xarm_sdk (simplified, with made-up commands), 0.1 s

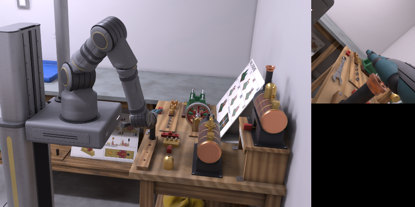R 320 116 51, 8 46 -88, 15 87 47, 25, tips 46 87 62, 23 122 80, 4 129 85. Base. Camera 505 -1173 636, -13 93 -34, 99 15 4
arm.set_servo_cartesian([319.7, 115.9, 51.3, 152.0, 0.1, 170.4])
arm.set_gripper_position(267)
arm.move_thumb(46.2, 87.5, 62.3)
arm.move_index(22.6, 121.6, 80.3)
arm.move_middle(3.9, 129.1, 85.5)
base.move(0.0, 0.0, 0.0)

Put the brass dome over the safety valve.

arm.set_servo_cartesian([319.7, 115.5, 52.0, 151.9, 0.1, 170.4])
arm.set_gripper_position(264)
arm.move_thumb(47.1, 87.6, 62.4)
arm.move_index(22.6, 120.6, 80.3)
arm.move_middle(3.6, 128.8, 85.7)
base.move(0.0, 0.1, 0.0)
